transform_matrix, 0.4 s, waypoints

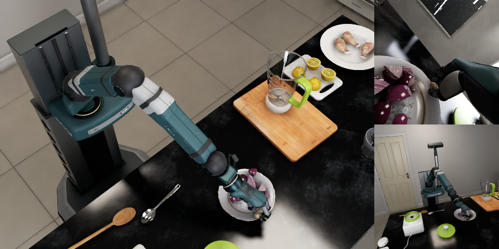R 788 171 951, 28 2 -96, 93 25 28, 16, tips 15 32 124, 21 64 125, 4 64 125. Camera 1114 -378 2320, -44 36 -82, 66 75 -3
matrix: -0.248 0.926 0.283 0.788 0.967 0.253 0.022 0.171 -0.052 0.279 -0.959 0.951; gripper: 0.016; thumb: 0.015 0.032 0.124; index: 0.021 0.064 0.125; middle: 0.004 0.064 0.125

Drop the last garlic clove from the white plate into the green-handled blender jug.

matrix: -0.274 0.891 0.361 0.778 0.959 0.283 0.028 0.181 -0.078 0.354 -0.932 1.010; gripper: 0.014; thumb: 0.015 0.034 0.123; index: 0.021 0.063 0.125; middle: 0.004 0.062 0.125
